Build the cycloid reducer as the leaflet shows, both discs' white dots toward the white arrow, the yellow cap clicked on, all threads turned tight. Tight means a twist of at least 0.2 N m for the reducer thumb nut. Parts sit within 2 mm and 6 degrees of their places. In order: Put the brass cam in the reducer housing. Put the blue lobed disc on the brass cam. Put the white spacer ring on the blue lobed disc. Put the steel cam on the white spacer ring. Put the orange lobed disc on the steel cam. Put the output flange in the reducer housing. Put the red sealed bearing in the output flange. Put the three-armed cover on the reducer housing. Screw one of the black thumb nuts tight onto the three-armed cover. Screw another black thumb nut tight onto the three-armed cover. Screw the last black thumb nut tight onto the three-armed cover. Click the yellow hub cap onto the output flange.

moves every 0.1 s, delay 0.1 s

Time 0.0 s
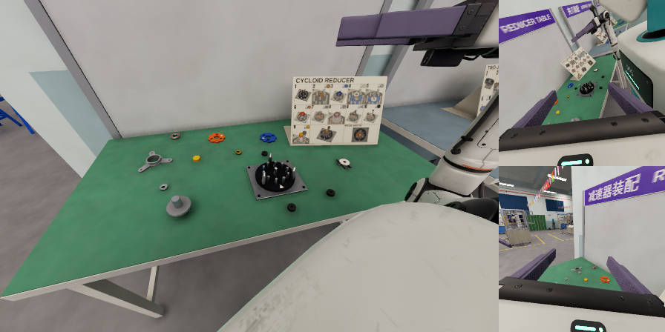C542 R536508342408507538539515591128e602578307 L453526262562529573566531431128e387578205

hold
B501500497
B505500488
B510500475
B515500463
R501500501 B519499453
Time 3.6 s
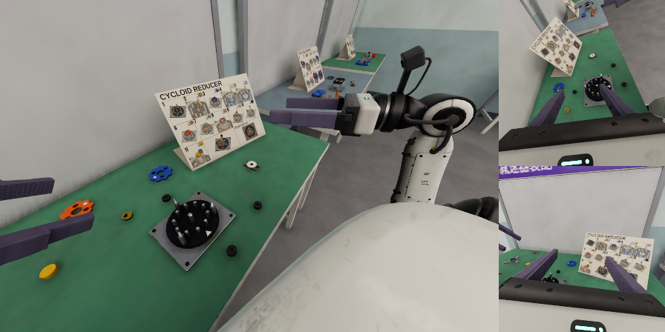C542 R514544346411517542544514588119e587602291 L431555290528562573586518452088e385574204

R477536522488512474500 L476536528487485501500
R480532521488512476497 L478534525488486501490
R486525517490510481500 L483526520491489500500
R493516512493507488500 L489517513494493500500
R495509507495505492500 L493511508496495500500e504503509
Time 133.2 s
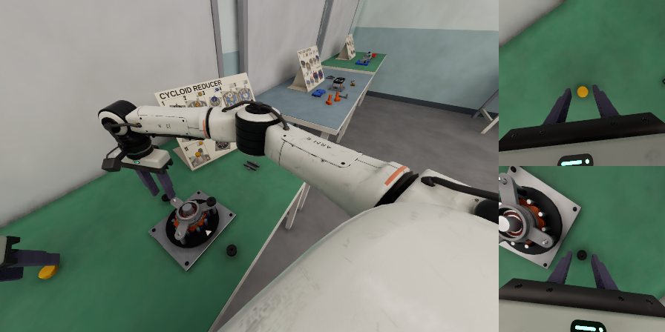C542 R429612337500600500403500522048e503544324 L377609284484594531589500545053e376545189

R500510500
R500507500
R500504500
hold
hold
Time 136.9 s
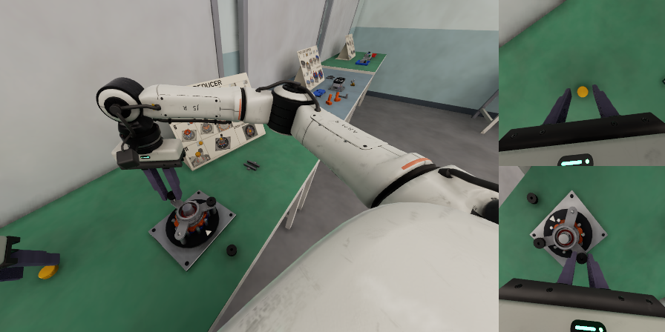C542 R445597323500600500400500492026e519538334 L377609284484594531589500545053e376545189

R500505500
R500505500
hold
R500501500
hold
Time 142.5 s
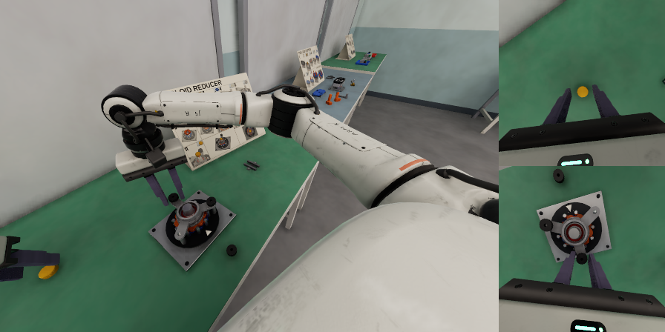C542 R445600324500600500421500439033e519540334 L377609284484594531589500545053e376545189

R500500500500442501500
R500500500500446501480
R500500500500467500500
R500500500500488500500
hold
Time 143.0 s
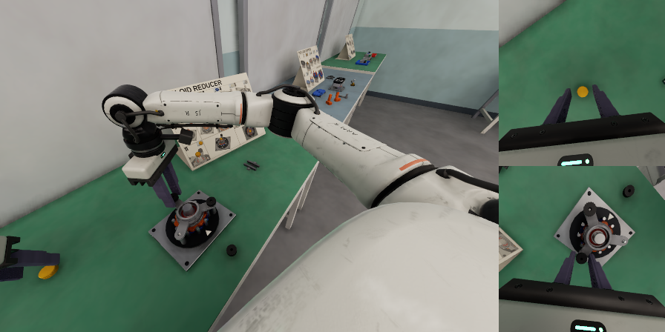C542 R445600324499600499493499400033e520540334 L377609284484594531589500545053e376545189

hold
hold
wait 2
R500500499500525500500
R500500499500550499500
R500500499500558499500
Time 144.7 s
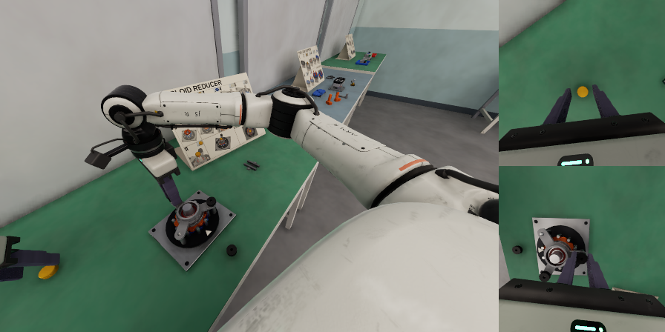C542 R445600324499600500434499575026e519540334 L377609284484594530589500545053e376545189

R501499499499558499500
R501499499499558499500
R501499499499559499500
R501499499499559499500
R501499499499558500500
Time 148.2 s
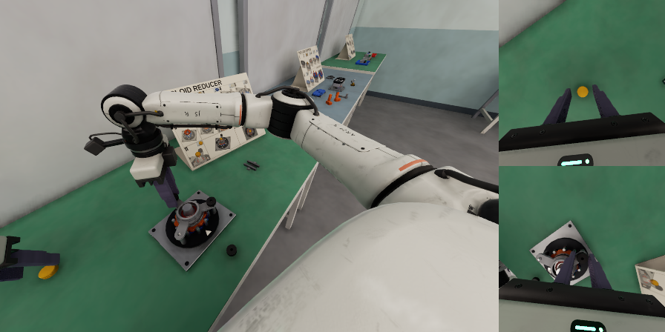C542 R445599323499600500468500595033e519540334 L377609284484594531589500545053e376545189

R500500501500442500500
R500500500500442500500
R500500500500442501500
R500500500500442501500
R500500500501442500500
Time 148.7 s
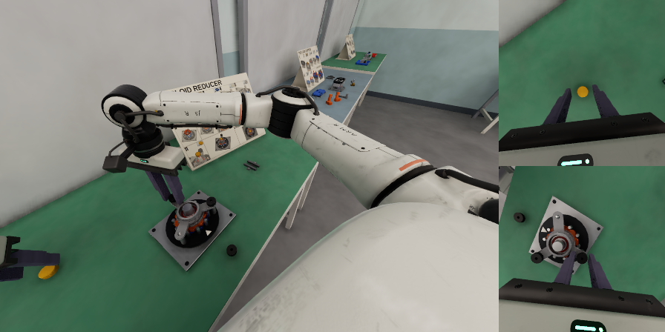C542 R445600324499600499401499513033e519540334 L377609284484594531589500545053e376545189

R500500500501442500500
R500500500500442500500
R500500500500442500500
R500500500500441501500
R500500500500445501481
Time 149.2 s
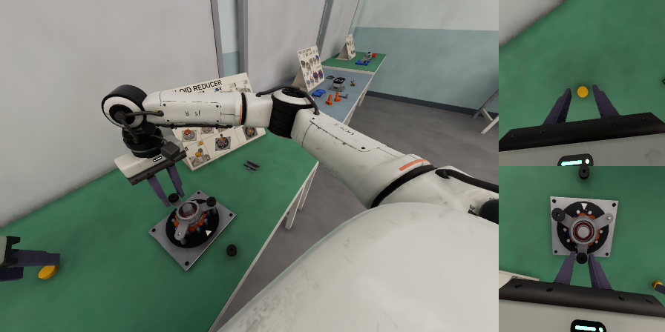C542 R445600324500600500443500418033e519540334 L377609284484594530589500545053e376545189

R500500500500467500500
R500500500500489500500
R500500499500498500500
hold
hold
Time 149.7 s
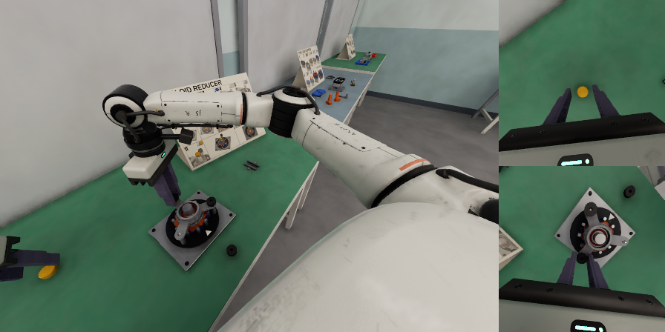C542 R445600324499600499493499400025e520540334 L377609284484594530589500545053e376545189

R500500499500525500500
R500500499500549499500
R500500499500558499500
R500500499500558499500
R500500500500558500500
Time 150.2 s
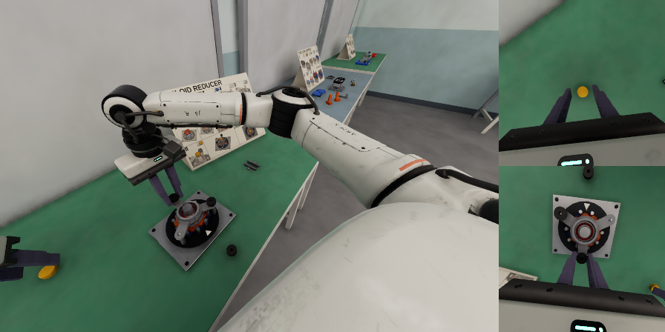C542 R445600324499600500430499428025e519540334 L377609284484594530589500545053e376545189

R500499500500558500500
R500499500500558499500
R500499500499558499500
R500499500499558500500
R500499500500559499500
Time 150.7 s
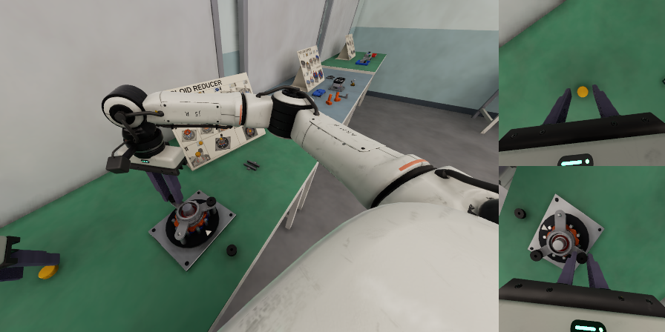C542 R445600324499600499404499529025e519540334 L377609284484594530589500545053e376545189

R500499500500559499500e500496500
R500499500500558499500
R501499500500558499500
R501499499499558499500
R501499499499558500500
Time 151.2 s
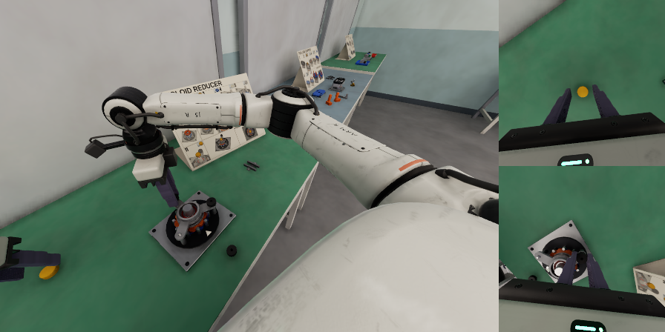C542 R445600324499600500484500599025e519540334 L377610284484594530589500545053e376545189

R501499499499558500500
R501499499499558499500
R501499499499558499500
R501499499499558500500
R501499499499558500500
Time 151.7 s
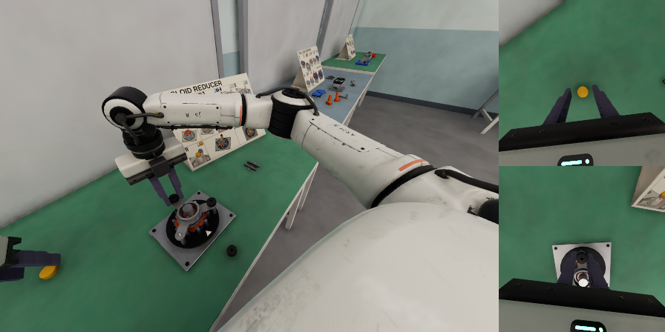C542 R445600324499600500580500559025e519540333 L378610283484594530589500545053e376545189

R500499499499559500500
R500499499499559500500
R500499499499558500500
R500499499499558500500
R500499499499558500500
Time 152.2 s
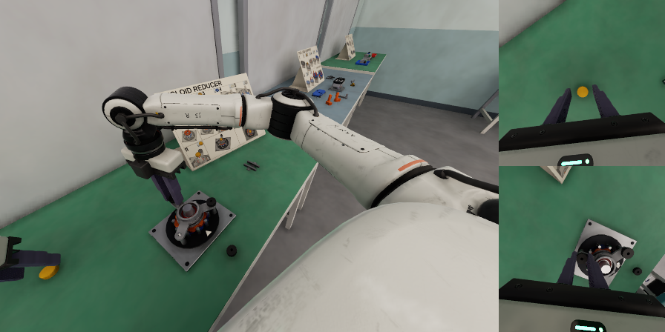C542 R445600324499600500589501455025e519541333 L377610284484594530589500545053e376545189

R500499499499554500510
R500499499499534500508
hold
hold
R500500500500496500500
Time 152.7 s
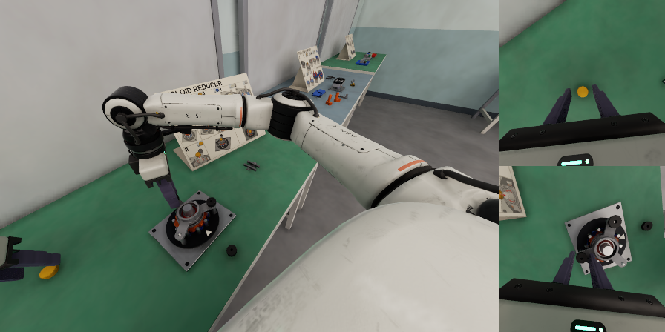C542 R445600324499600500545500411033e519541334 L377610284484594531589500545053e376545189

R500500500500476500500
R500500500500453500500
R500500500500443500500
R500500500500442500500
R500500500500442500500
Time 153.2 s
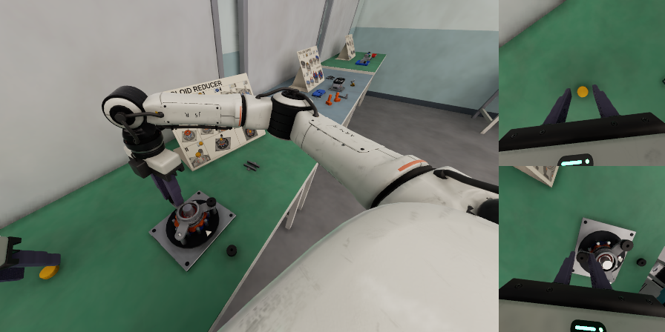C542 R445600323500600499592500460033e519541334 L377610284484594530589500545053e376545189

R500500500500442501500
R500500500500442501500
R501500500501442501500
R500500500501442501500
R500500500500442500500
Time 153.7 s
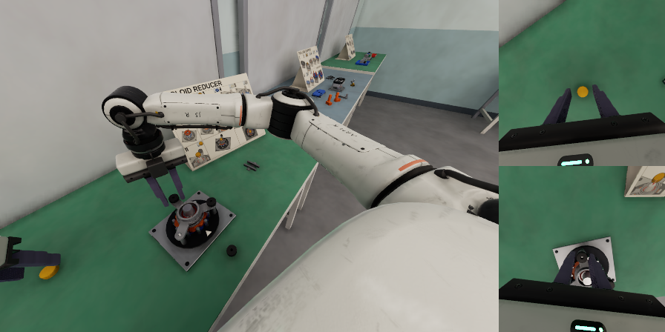C542 R445600323499600500569501572033e519541334 L377610284484594531589500545053e376545189

R500500500500442500500
R500500500500442501500
R500500501500442501500
R500500500500442500500
R500500500500442500500
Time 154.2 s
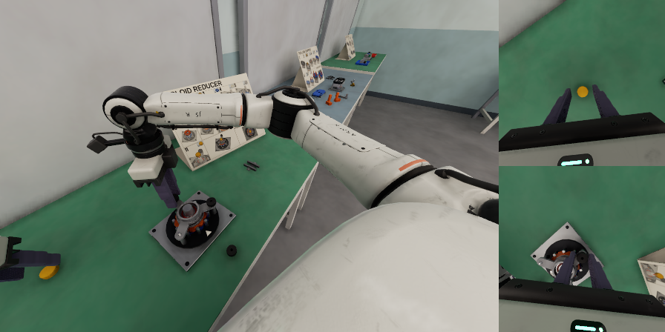C542 R445600324499600500478500598033e520540334 L377610284484594531589500545053e376545189

R500500500500442500500
R500500500500442501500
R500500500500442501500
R500500500500442500500
R500500500501442500500
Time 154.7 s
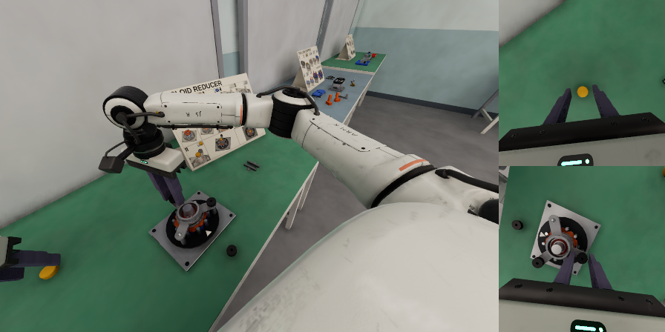C542 R445600323499600499403499524033e520540334 L377610284484594531589500545053e376545189

R500500500500441501500
R500500500500441500500
R500500501500442500500
R500500500500442500500
R500500500500442501500
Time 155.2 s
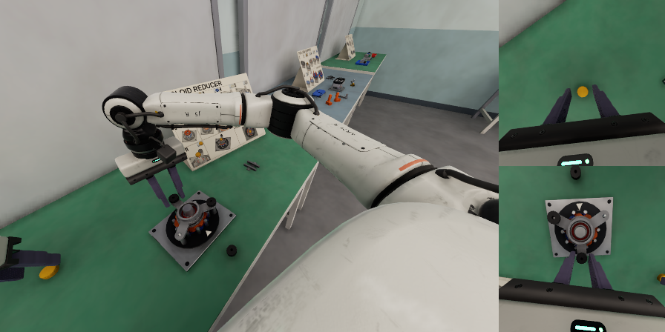C542 R445600324500600499435499424033e519540334 L377610284484594531589500545053e376545189

R500500500501446501480
R500500500501467500500
R500500500500488500500
hold
hold
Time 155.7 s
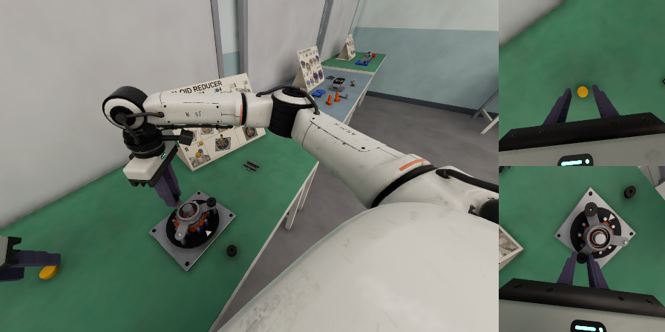C542 R445600324499600500493500400025e520540334 L377610284484594530589500545053e376545189

hold
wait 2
R500500499500525500500
R500500499499549500500
R500500499499558500500
R500500499499558500500
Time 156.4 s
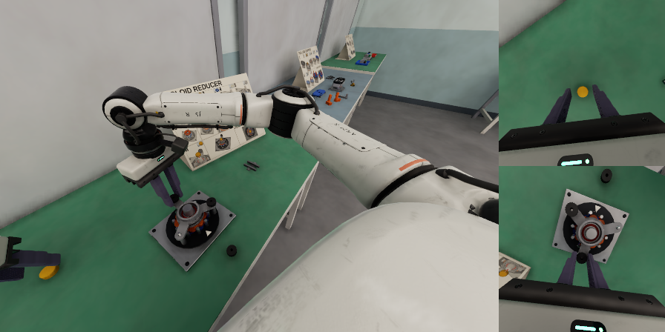C542 R445600324499600500448500415025e520540334 L377610284484594530589500545053e376545189

R500500499499558500500
R500500500499558500500
R500499500499558500500
R500499500499558500500
R500499500499559500500
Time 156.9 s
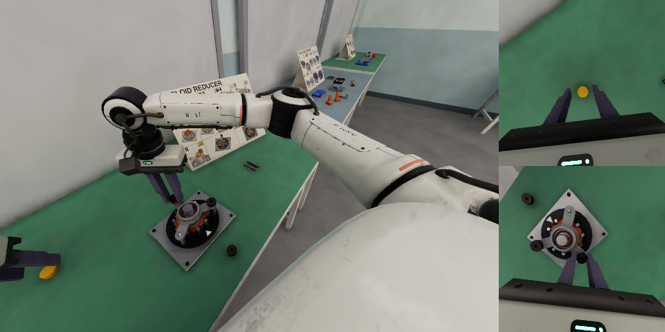C542 R445600324499600500400499508025e519540334 L377610284484594530589500545053e376545189

R500499500499559500500
R500499500499558500500
R500499500499558500500
R501499499499558500500
R501499499499558499500
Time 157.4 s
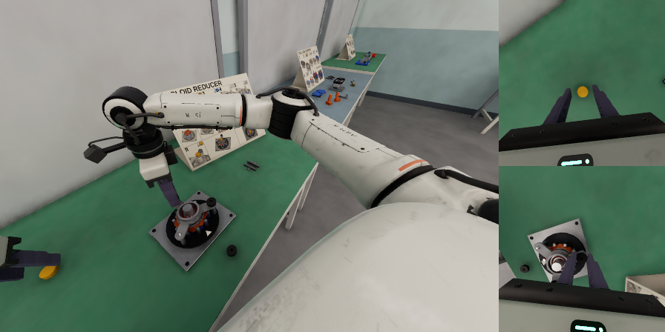C542 R445600324499600500462500593025e519541334 L377610284484594530589500545053e376545189

R501499499499558499500
R501499499499558499500
R501499499499558499500
R501499499499558500500
R501499499499558500500
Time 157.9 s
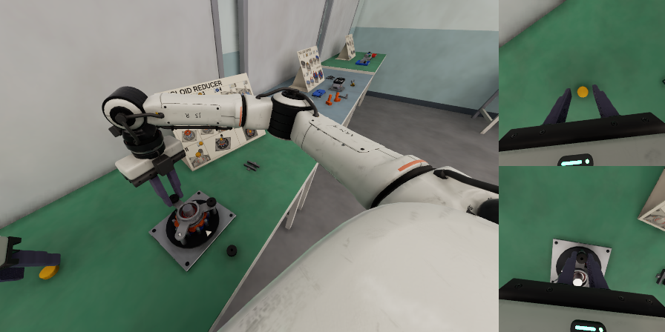C542 R445600324499600500565500576025e519541333 L378610284484594530589500545053e376545189

R500499499499558500500
R500499499499558500500
R500499499499559500500e501497501
R500499499499559500500
R500499499499558500500
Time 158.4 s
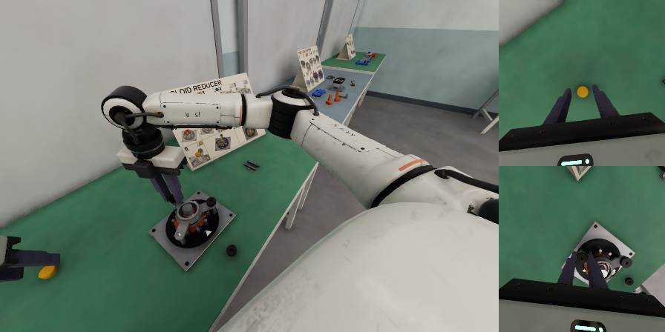C542 R445600324499600501593501464025e519540333 L377609283484594530589500545053e376545189

R500499499499558500500
R500499499499554500510
R500499499499533500508
R500499499499512500500
hold
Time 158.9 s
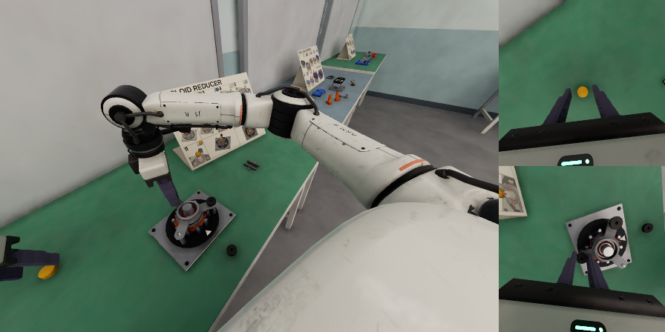C542 R445600324500600500546501411025e519540333 L377609284484594530589500545053e376545189

hold
hold
R500500500500496500500
R500500500500475500500
R500500500500453500500
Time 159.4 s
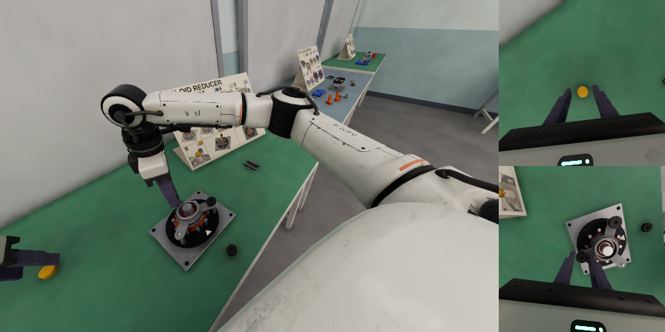C542 R445599323499600500551500414033e519540334 L377609284484594530589500545053e376545189

R500500500500444500500
R500500500500442501500
R500500500500442501500
R500500501500442501500
R500500500501442500500
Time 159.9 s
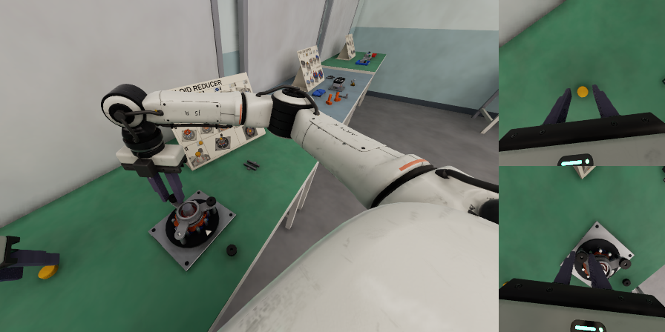C542 R445599323499600499600501503033e519540334 L377609284484594530589500545053e376545189

R500500500501442501500
R500500500500441501500
R500500501500442500500
R500500500500442500500
R500500500500442501500
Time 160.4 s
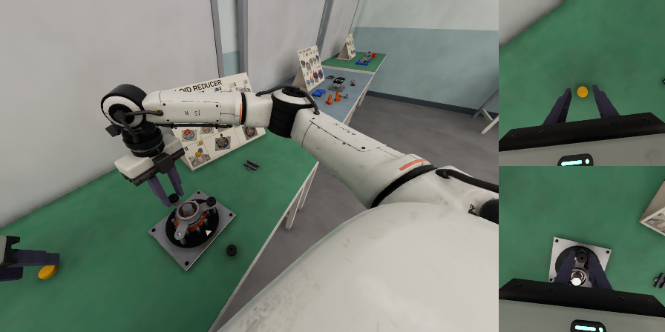C542 R445599324500600500542500591033e519540334 L377609284484594531589500545053e376545189

R500500500500442501500
R500500500500442500500
R500500500500442500500
R500500500500442501500
R500500500500442501500
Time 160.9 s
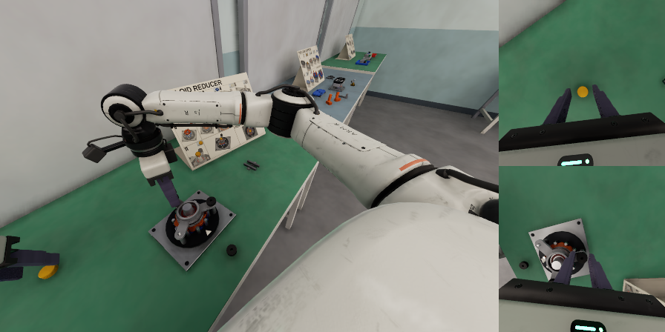C542 R445599324500600499438500579033e519540334 L377609284484594531589500545053e376545189

R500500500501442500500
R500500500501442500500
R500500500500442500500
R500500500500442500500
R500500500500441500500
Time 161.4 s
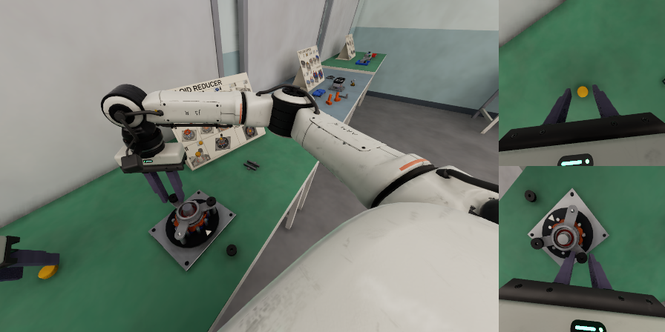C542 R445599324500600500402499480033e519539334 L377609284484594531589500545053e376545189

R500500500500441500500
R500500500500442500500
R500500500500442501500
R500500500500446501480
R500500500500467500500
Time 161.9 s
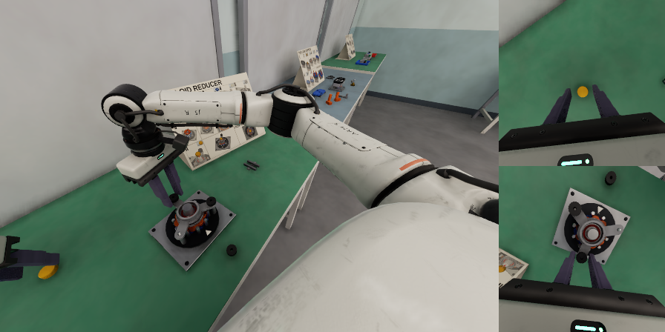C542 R445599324499600499473499404033e519539334 L377609284484594531589500545053e376545189

R500500500500488500500
hold
hold
hold
R500500499500525500500
R500500499500550500500
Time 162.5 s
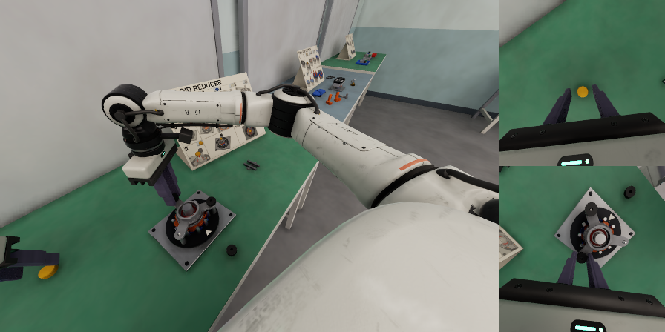C542 R445599324499600499493499400025e519539334 L377609284484594530589500545053e376545189

R500500499500558499500
R500500499500559499500
R500500499500559499500
R500500499500559499500
R500500499499559499500
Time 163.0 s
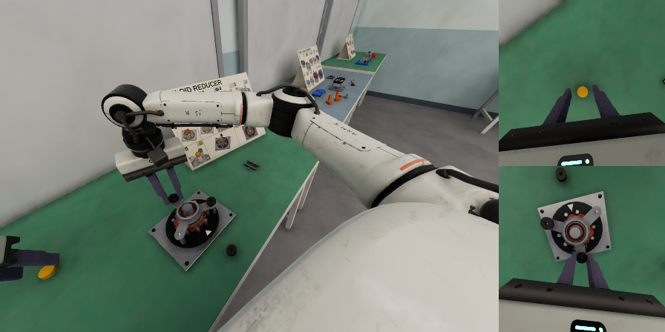C542 R445599324499600500410499455025e520540334 L377609284484594530589500545053e376545189

R500500499499558499500
R500500499499558499500
R500500499499559499500
R500500499499559499500
R500500499499559499500
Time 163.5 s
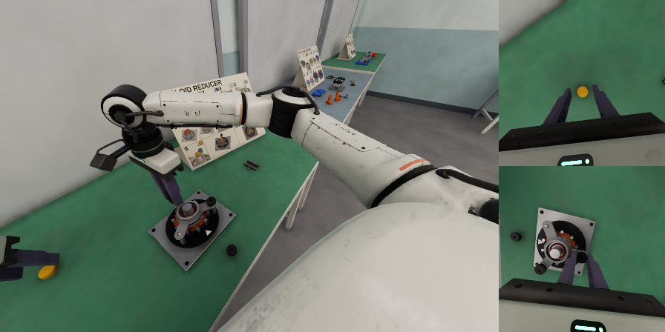C542 R445599324499600500420499561025e519540334 L377609284484594530589500545053e376545189

R500500499499559500500
R500500499499559500500
R500500499499559500500
R500500499499559500500
R500500499499559500500
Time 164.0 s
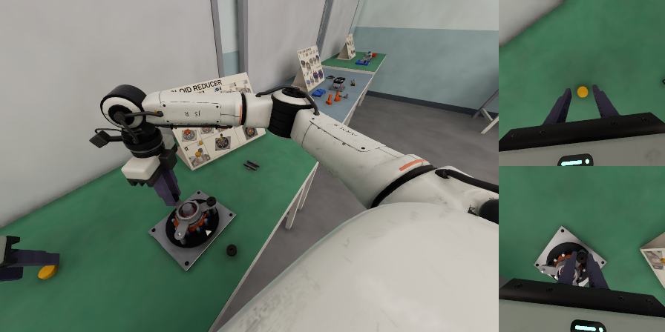C542 R445599324499600501520499598025e519540333 L377609284484594530589500545053e376545189

R500500499499559500500
R500499499499559500500
R500499499499559500500
R500499499499559500500
R500499499499560500500
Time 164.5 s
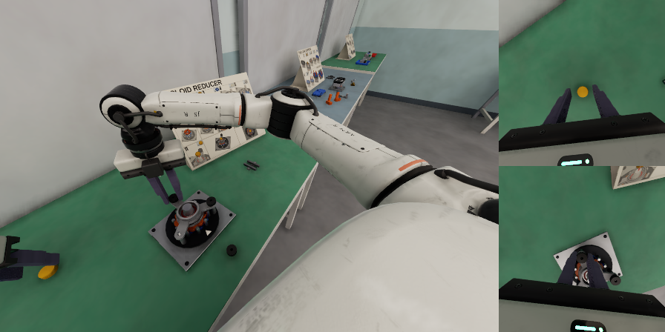C542 R445599324500600500596500527025e519540333 L377609283484594530589500545053e376545189

R500499500499561500500
R501500501500557500510
R501500501500536500507
R501500500500514499500
hold
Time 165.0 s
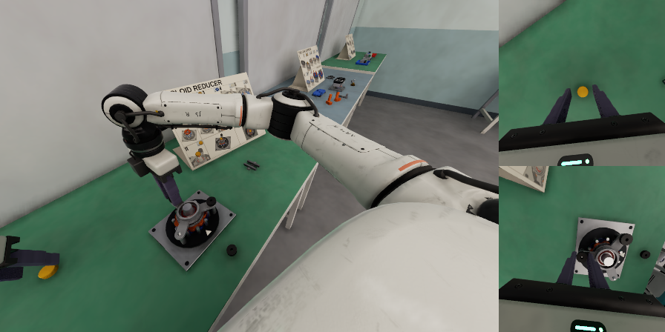C542 R445599323499600500577501437030e520541334 L377609284484594531589500545053e376545189

hold
hold
hold
hold
R500487500500493500500
R501474499500485500500
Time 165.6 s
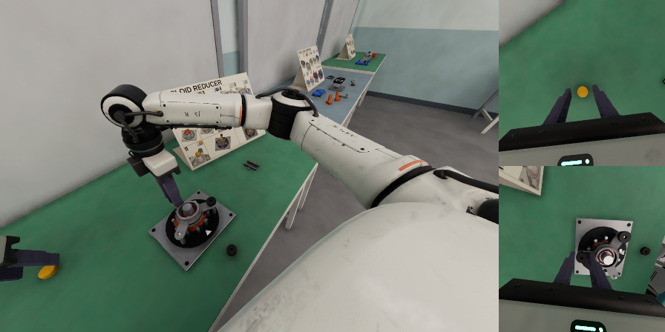C542 R445599323500600500576500435033e519541333 L377609284484594530589500545053e376545189

R502468495500477500500
R504470492500471500503
R506472488500467500500e504478500
R508474485500466500504e506475500
R509477482500467500500e504479499
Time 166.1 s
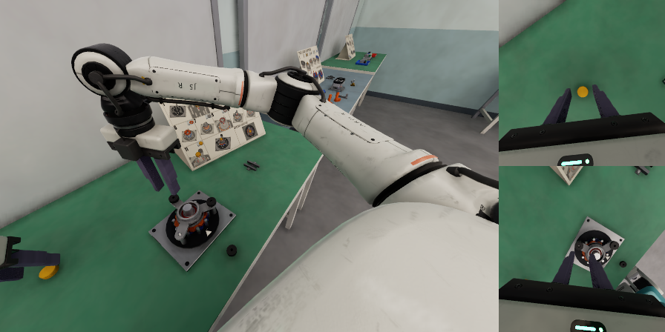C542 R447583319500600500598500481037e519533333 L377610284484594531589500545053e376546189

R509480480500467500500e505479498
R510482478500467500500e504482498
R512483476499467500504e504485498
R513486475499467500500e505488499
R514488475500467500500e507483498
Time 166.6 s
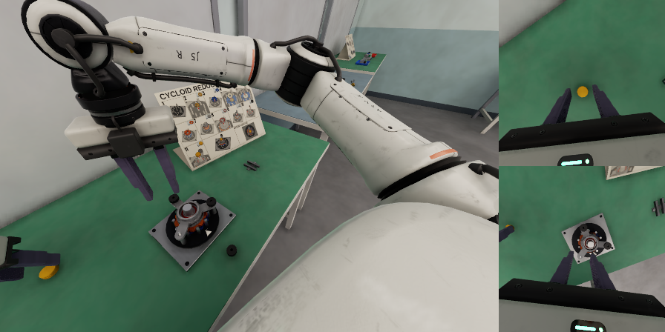C542 R453573307500600500590501543041e522522332 L377610284484594530589500545053e376545189

R516491475500467500500e506486498
R518493475500467499503
R520496477499467499500
R521500480499467500500
R524505483499467500500e512500504
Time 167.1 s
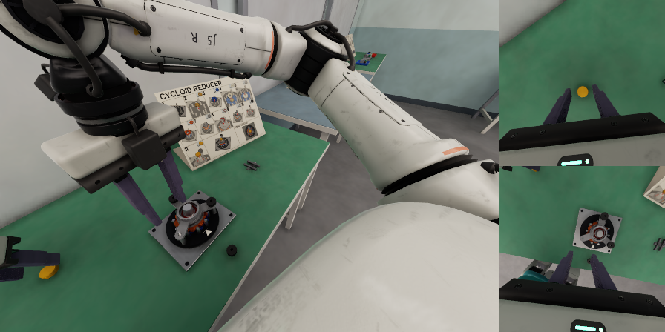C542 R463569294500600500547500588044e525517332 L377610284484594531589500545053e376545189

R526510487500467499504e515497504
R526514494500467500500e517507507
R524518499499467500500e517516509
R521522504499467499500e517519509
R519524506500467499500
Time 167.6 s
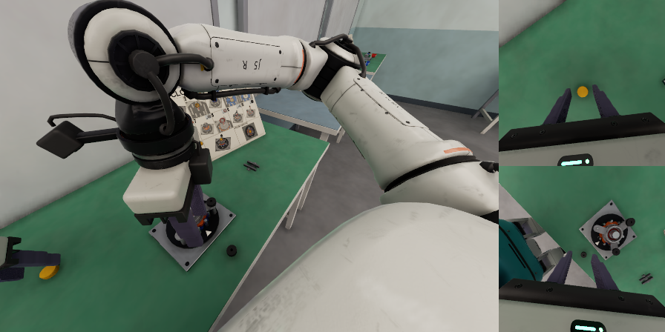C542 R476577290499600500485500599048e533521336 L377610284484594531589500545053e376545189

R517525506500467500500
R515526506500467500500
R512527507500467500500
R510529506500467500500
R509530504500467500500
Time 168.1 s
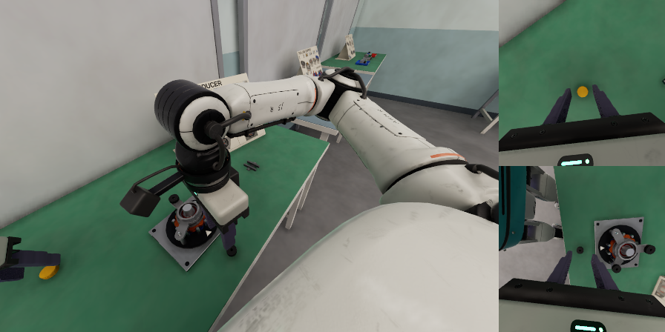C542 R484591294499600500429500571048e542533339 L377610284484594531589500545053e376545189

R507530504500467500500
R505530502500470500500
R503528501500476500500
R502522500501485500500
R501514500500494500500
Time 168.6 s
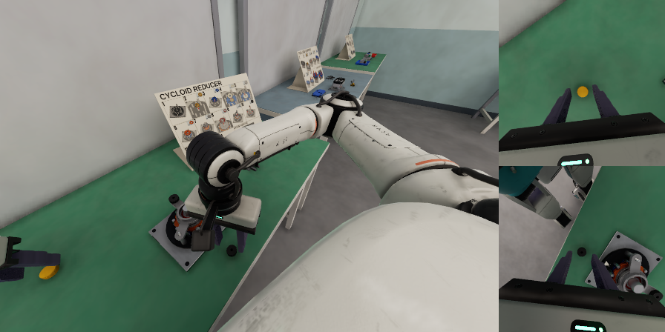C542 R487607295500600500403500525048e547544340 L377610284484594531589500545053e376545189

R500507500500498500500
R500504501
hold
hold
hold
R499505499500501500500
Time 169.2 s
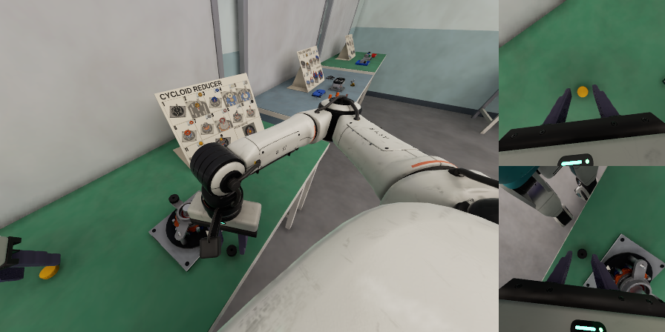C542 R487610295500600500402500521048e548546340 L377610284484594531589500545053e376545189

R499511498
R499513499e499502500
R500512499e500501500
R500509500e500506499
R500507500e500505499
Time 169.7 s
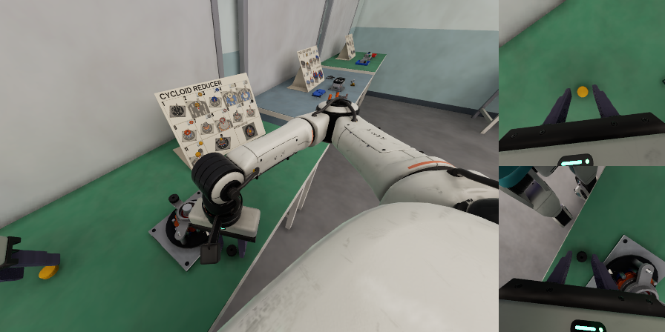C542 R487615294500600500403500522048e547547340 L377610284484594530589500545053e376545189

hold
hold
R500500500
R500500500500500500467
hold
hold
